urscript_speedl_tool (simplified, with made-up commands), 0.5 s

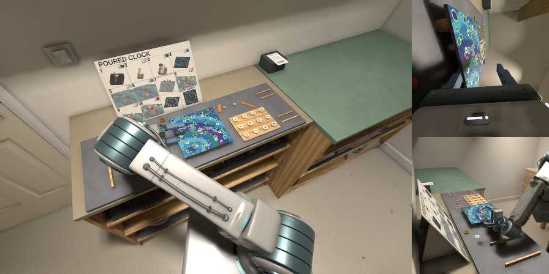R -105 621 484, 90 18 40, 16 -98 7, 75. Base. Camera 697, 0 80 59, 100 0 0

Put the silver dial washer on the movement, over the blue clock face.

speedl(in_tool([0.000, 0.000, -0.011, 0.00, 0.00, 0.00]), a=5)
rq_move(48)
set_base([0.000, 0.000, 0.000])
